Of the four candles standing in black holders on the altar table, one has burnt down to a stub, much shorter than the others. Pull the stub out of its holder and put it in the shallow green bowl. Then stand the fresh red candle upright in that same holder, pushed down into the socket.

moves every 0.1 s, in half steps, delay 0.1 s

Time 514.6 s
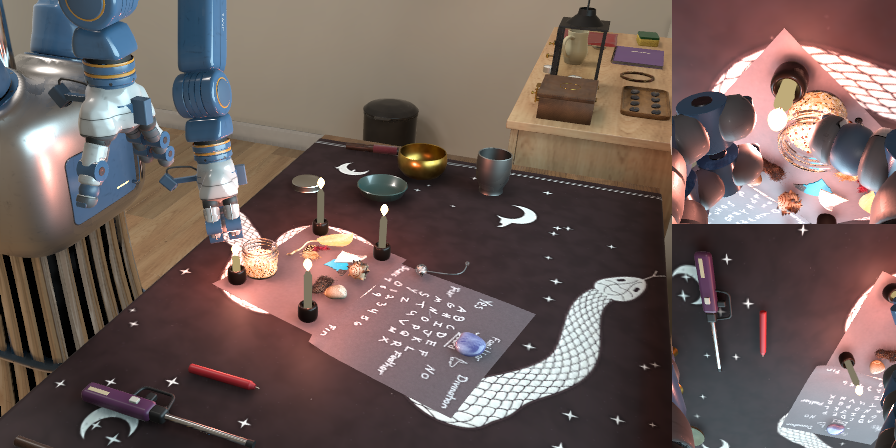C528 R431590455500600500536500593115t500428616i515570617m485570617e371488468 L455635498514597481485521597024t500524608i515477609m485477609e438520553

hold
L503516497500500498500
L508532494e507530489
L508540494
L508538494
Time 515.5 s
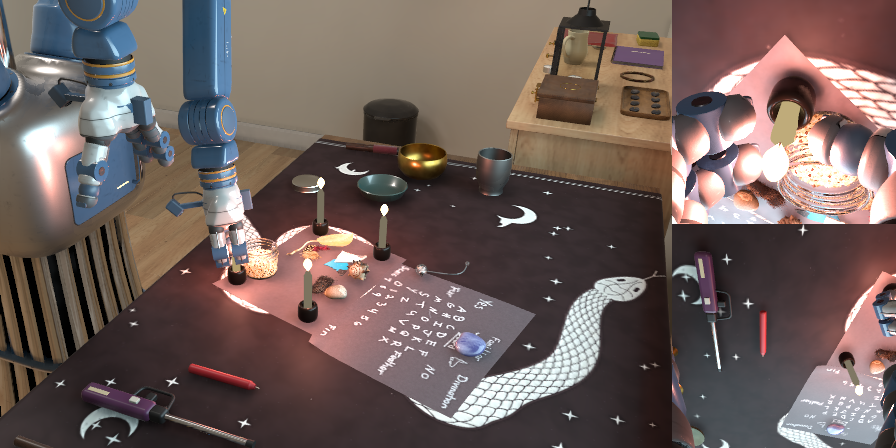C528 R431590455500600500536500593115t500428616i515570617m485570617e371488468 L457647496515597482485520597024t500524608i515477609m485477609e439530549

hold
L498502500
hold
hold
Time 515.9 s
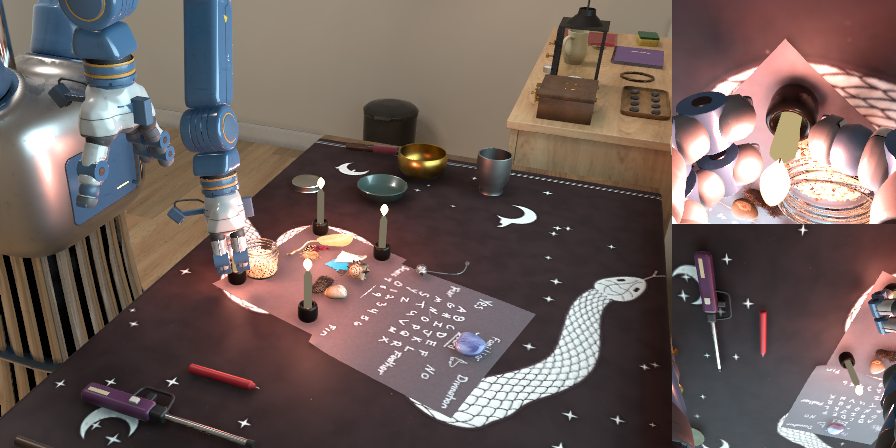C528 R431590455500600500536500593115t500428616i515570617m485570617e371488468 L457648496515597482485520597024t500524608i515477609m485477609e439532548

Lt500498500i500502500m500502500
Lt500495500i500504500m500504500
hold
Lt500495500i500505500m500505500
Lt500495500i500505500m500505500
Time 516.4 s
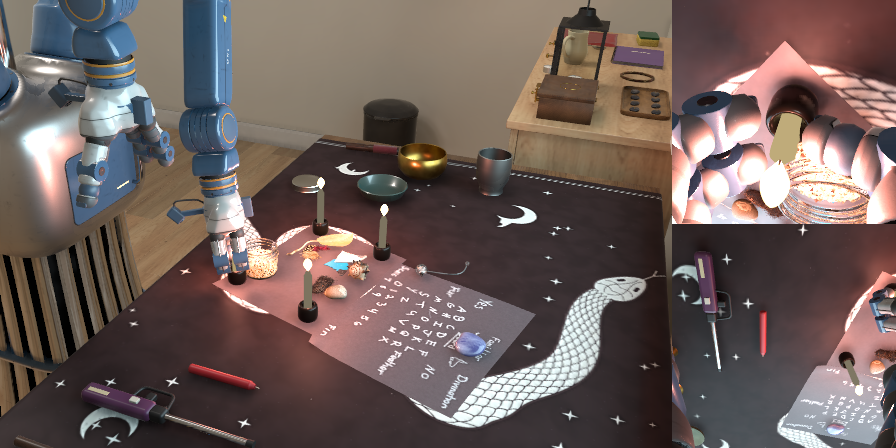C528 R431590455500600500536500593115t500428616i515570617m485570617e371488468 L457648496515597482485520597016t500520608i515481609m485481609e439531548

Lt500495500i500505500m500505500
Lt500495500i500505500m500505500
Lt500495500i500505501m500505501
Lt500495500i500506503m500506503
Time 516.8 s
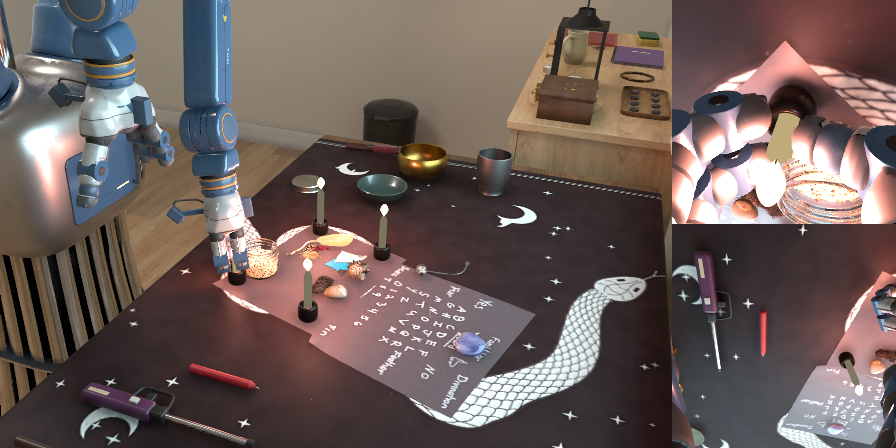C528 R431590455500600500536500593115t500428616i515570617m485570617e371488468 L457648496515597482485520597006t500514608i515486610m485486610e439531548

Lt500501500i500506502m500500499
Li500507500
L500502502t500498499i500501499m501502499
Lt500495498i500501498m501504500
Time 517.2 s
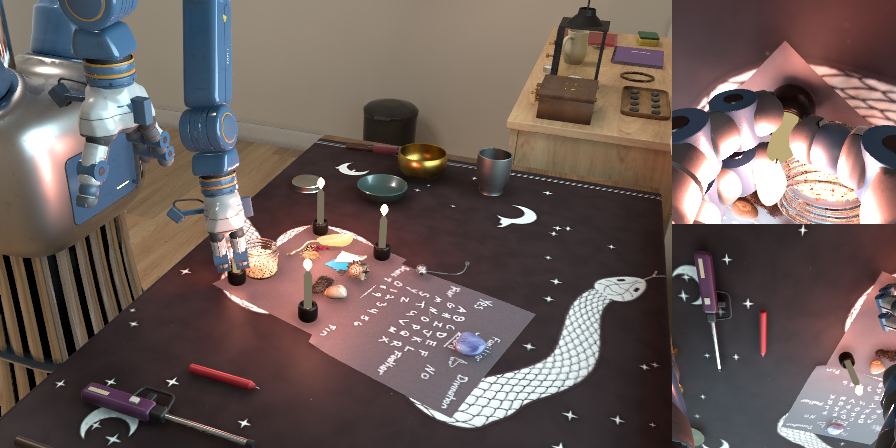C528 R431590455500600500536500593115t500428616i515570617m485570617e371488468 L457648496515597482486520597003t500515608i515491611m484486610e439531548

Lt500494497i500501497m500505499
L500498500m500505498
L500492500
L500484500m502505498
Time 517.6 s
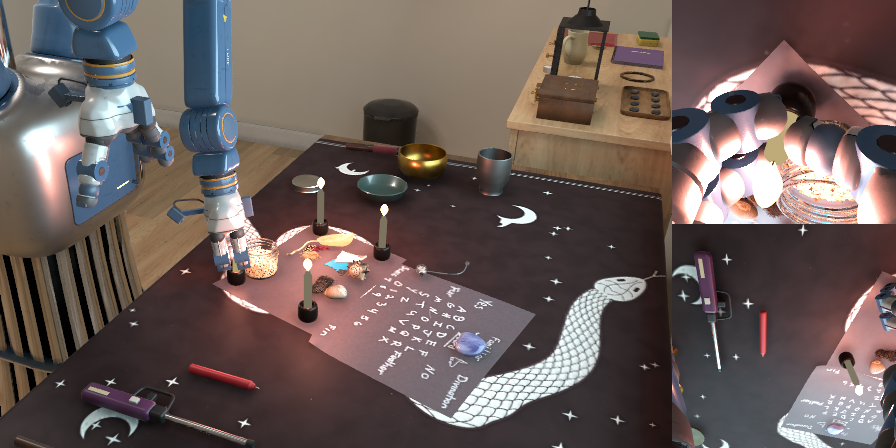C528 R431590455500600500536500593115t500428616i515570617m485570617e371488468 L458648496515597482485520597000t500511607i515492609m483487611e439531548

L500474500
L500466500m503505497
L500462500
L498466501
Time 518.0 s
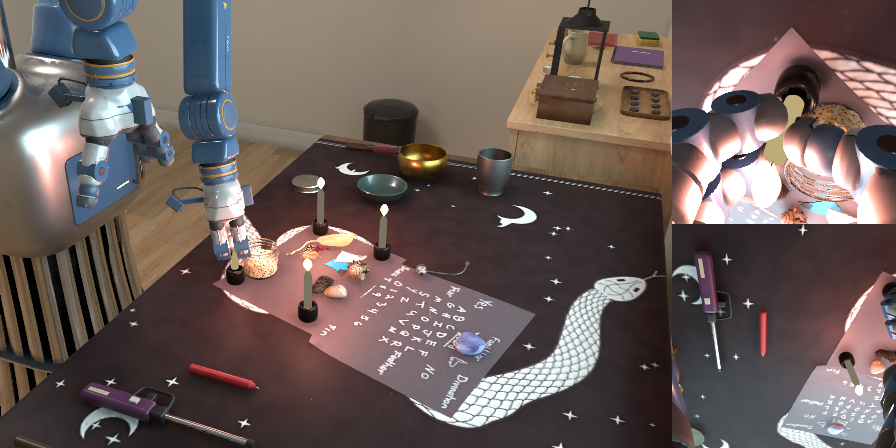C528 R431590455500600500536500593115t500428616i515570617m485570617e371488468 L458641496515597482485520597000t500511607i515492609m483488611e439526551

L498478500
hold
hold
hold
R508512494500514500500t500504500i500495500m500495500 L503474505
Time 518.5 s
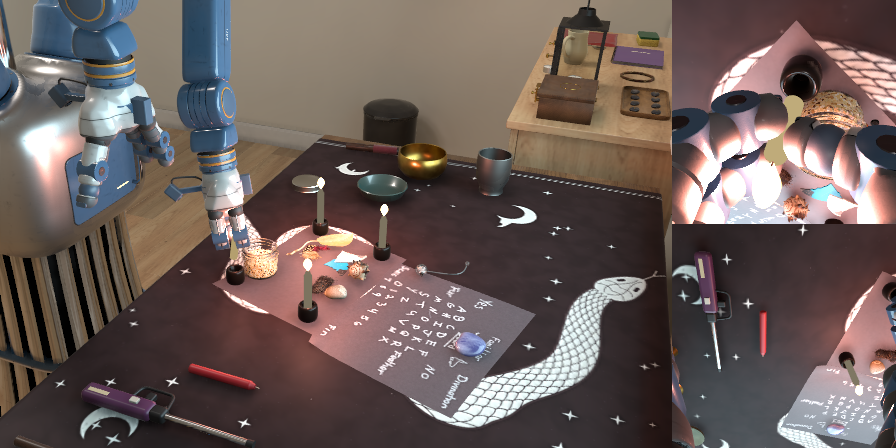C528 R431590455500600500536500593115t500428616i515570617m485570617e371488468 L457638496515597482486520597000t500511607i515492609m483488611e439524552

R517524488500530500500t500511500i500489500m500489500 L508446510
R526532485500544500500t500511500i500489500m500489500 L522424528
R531534482500554500500t500510499i500490499m500490499 L536414549
R531534482500560500500t500510499i500490499m500490499 L552422569m504505496
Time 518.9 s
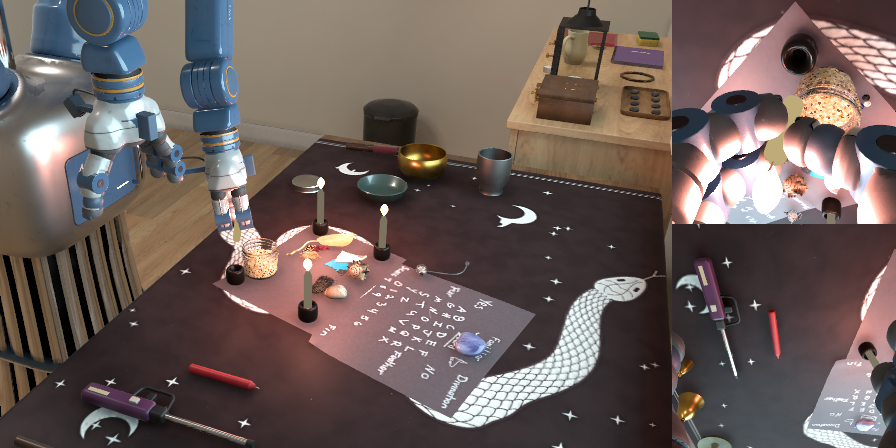C528 R435596452500600500558500581100t500438617i515560618m485560618e379493467 L461626500515597482486521597000t500511607i515492609m483488611e440514563

R527532482498564500500t500511500i500489500m500489500 L563438582
R526528484498564500500t500511499i500488499m500488499 L570456590
R526526484500562500500t500512497i500488497m500488497 L573468595
R524524485500562498500t500512494i500488494m500488494 L574480597
